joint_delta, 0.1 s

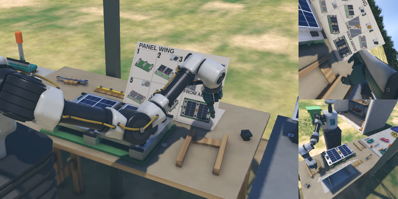R joints 54 26 66 36 -84 -48, 646 -426 141, 14 -20 -97, 82 57 0, 34, tips 15 13 125, 14 81 125, 6 43 74, -10 40 66, -22 39 60. Torso joints 340. Base. Camera -490 -868 811, 75 47 -47, 54 -84 2

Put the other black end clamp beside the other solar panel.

R499500502500499501500t500500500i500500500m500500500r500500499l500500500 B514447518
